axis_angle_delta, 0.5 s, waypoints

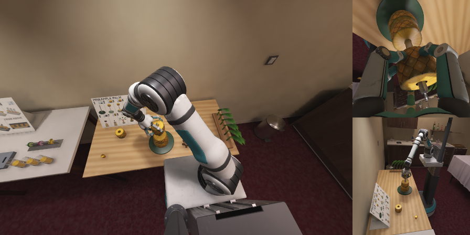R 439 278 1036, 0 -39 -92, -2 -92 39, 101, tips 0 -30 146, 38 -13 146, 44 59 147, -43 58 147, -37 -13 146. Base. Camera 13 180 1785, 55 -8 -83, -14 -99 0

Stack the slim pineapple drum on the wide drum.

position: 0.0 0.0 -6.8; rotation: 0.67 0.73 0.15 0.4; gripper: 8.6; thumb: 0.0 1.1 -0.4; index: -1.9 0.8 -0.7; middle: -1.5 -1.7 0.0; ring: 1.4 -1.8 0.0; little: 1.9 0.9 -0.8
base: 0.1 0.0 0.0
